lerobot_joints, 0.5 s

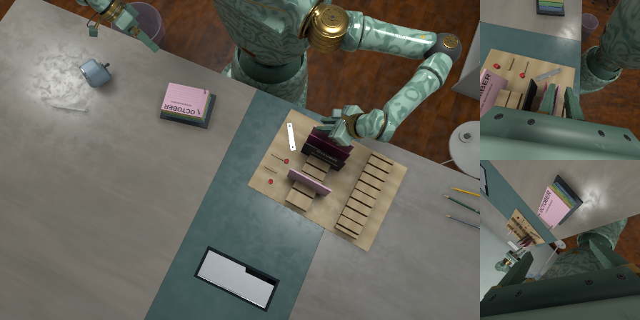R joints 86 65 -48 122 -89 103 -138, 415 -189 986, -12 62 -77, -28 -77 -58, 110. L joints 107 118 -91 129 -82 96 -105, 298 375 894, 6 -62 -79, -99 -11 1, 19. Torso joints 182. Base. Camera 765 430 1991, -20 -17 -96, -59 81 -2
{"right_j1.pos": 86.0, "right_j2.pos": 65.4, "right_j3.pos": -47.8, "right_j4.pos": 122.3, "right_j5.pos": -89.0, "right_j6.pos": 102.9, "right_j7.pos": -138.0, "right_grip.pos": 100, "left_j1.pos": 107.1, "left_j2.pos": 118.4, "left_j3.pos": -90.7, "left_j4.pos": 129.5, "left_j5.pos": -82.3, "left_j6.pos": 96.0, "left_j7.pos": -104.9, "left_grip.pos": 18, "t1.pos": 181.9, "forward.pos": 0.0, "left.pos": 0.0, "turn_left.pos": 0.0}

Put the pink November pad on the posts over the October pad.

{"right_j1.pos": 86.0, "right_j2.pos": 65.3, "right_j3.pos": -47.8, "right_j4.pos": 122.3, "right_j5.pos": -89.1, "right_j6.pos": 102.9, "right_j7.pos": -138.0, "right_grip.pos": 100, "left_j1.pos": 106.5, "left_j2.pos": 118.8, "left_j3.pos": -92.1, "left_j4.pos": 129.5, "left_j5.pos": -82.7, "left_j6.pos": 94.2, "left_j7.pos": -105.8, "left_grip.pos": 18, "t1.pos": 182.0, "forward.pos": 0.0, "left.pos": 0.1, "turn_left.pos": 0.0}
